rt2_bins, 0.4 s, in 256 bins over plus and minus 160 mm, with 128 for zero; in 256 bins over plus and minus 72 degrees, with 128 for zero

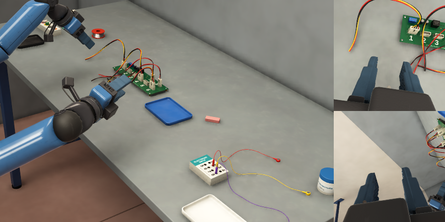R 554 -113 194, 87 50 5, -18 40 -90, 38. L 637 362 120, 61 8 -79, 12 -99 -1, 36. Camera 42 -1247 859, 43 74 -51, 88 -48 4

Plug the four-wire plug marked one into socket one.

0 128 128 128 128 128 128 151 113 137 132 128 129 128 65
